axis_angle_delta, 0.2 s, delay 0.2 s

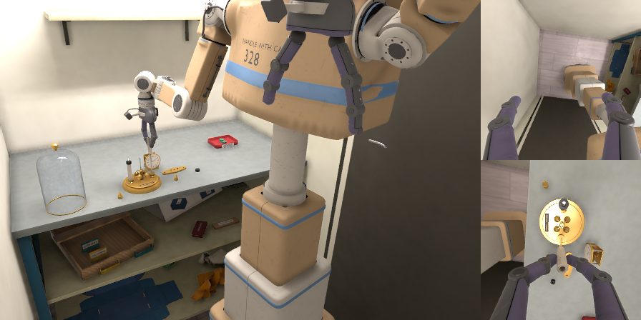R 133 -581 967, 0 0 -100, -4 -100 0, 10, tips 0 -12 146, 0 14 146. L 332 308 1368, 0 0 -100, 0 -100 0, 126, tips 0 75 146, 0 -74 147. Base. Camera 705 601 1507, -60 -68 -43, -76 65 4

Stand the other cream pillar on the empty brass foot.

right position: 0.0 0.1 -4.8; rotation: -0.75 -0.64 0.18 0.3; gripper: 0.0; thumb: 0.0 0.7 -0.3; index: 0.0 -1.4 -0.5
left rotation: 0.26 -0.96 -0.10 0.1
base: 0.0 0.0 0.0
